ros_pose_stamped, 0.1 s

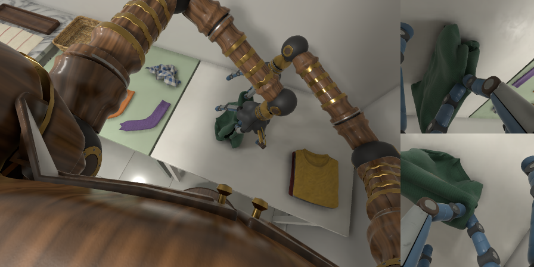R 668 12 185, -8 32 -94, 97 -18 -15, 0, tips 0 -17 176, 116 0 177, 0 3 179, -115 0 177. L 495 5 177, 8 32 -94, -97 23 -1, 0, tips 0 3 178, 115 0 177, 1 -16 175, -116 0 177. Base. Camera 94 21 913, 38 15 -91, 37 -93 0
right_pose: {position: {x: 0.6684, y: 0.0120, z: 0.1846}, orientation: {x: -0.765, y: -0.621, z: -0.070, w: 0.154}}
right_gripper: {position: 0.0003}
right_thumb: {thumb_x: 0.0000, thumb_y: -0.0171, thumb_z: 0.1761}
right_index: {index_x: 0.1156, index_y: 0.0000, index_z: 0.1768}
right_middle: {middle_x: -0.0001, middle_y: 0.0027, middle_z: 0.1793}
right_ring: {ring_x: -0.1152, ring_y: 0.0000, ring_z: 0.1766}
left_pose: {position: {x: 0.4947, y: 0.0049, z: 0.1770}, orientation: {x: -0.613, y: 0.772, z: 0.100, w: 0.134}}
left_gripper: {position: 0.0000}
left_thumb: {thumb_x: 0.0000, thumb_y: 0.0032, thumb_z: 0.1784}
left_index: {index_x: 0.1153, index_y: 0.0000, index_z: 0.1769}
left_middle: {middle_x: 0.0013, middle_y: -0.0157, middle_z: 0.1751}
left_ring: {ring_x: -0.1160, ring_y: 0.0000, ring_z: 0.1766}
base: {forward: 0.0000, left: 0.0000, turn_left: 0.000}

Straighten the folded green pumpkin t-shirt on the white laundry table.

right_pose: {position: {x: 0.6686, y: -0.0077, z: 0.1656}, orientation: {x: -0.766, y: -0.622, z: -0.067, w: 0.146}}
right_gripper: {position: 0.0000}
right_thumb: {thumb_x: 0.0000, thumb_y: 0.0019, thumb_z: 0.1643}
right_index: {index_x: 0.1157, index_y: 0.0000, index_z: 0.1765}
right_middle: {middle_x: -0.0001, middle_y: -0.0320, middle_z: 0.1520}
right_ring: {ring_x: -0.1159, ring_y: 0.0000, ring_z: 0.1768}
left_pose: {position: {x: 0.4934, y: -0.0144, z: 0.1592}, orientation: {x: -0.614, y: 0.773, z: 0.094, w: 0.128}}
left_thumb: {thumb_x: 0.0000, thumb_y: -0.0203, thumb_z: 0.1617}
left_index: {index_x: 0.1154, index_y: 0.0000, index_z: 0.1768}
left_middle: {middle_x: 0.0004, middle_y: 0.0113, middle_z: 0.1574}
left_ring: {ring_x: -0.1158, ring_y: 0.0000, ring_z: 0.1765}
